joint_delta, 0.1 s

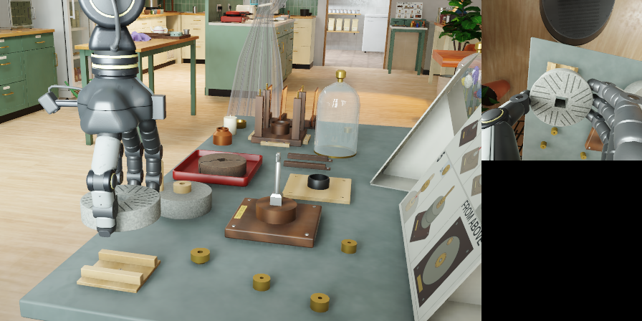R joints 16 53 -5 133 -30 -7 -72, 452 -150 912, 0 0 -100, 12 99 0, 103, tips 0 -65 176, 30 54 178, 0 61 178, -30 54 178. Torso joints 746. Camera 588 -851 1190, 4 95 -30, 100 -4 2

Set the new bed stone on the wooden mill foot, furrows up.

R513449534504497555511485t500528498i500485499m500480499r500486499
